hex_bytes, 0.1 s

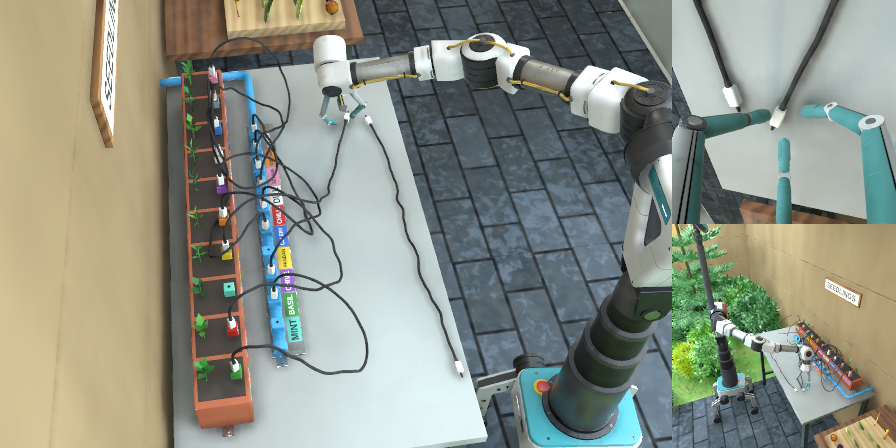R 20 1468 1552, 12 94 31, -95 2 31, 40, tips 0 -24 199, 27 14 201, -21 12 199. Base. Camera 2294, 0 78 62, 100 0 0

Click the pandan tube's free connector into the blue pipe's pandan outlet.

7D08037EC7F38B1824CA58008008007DE7EF7F6800800800800800800
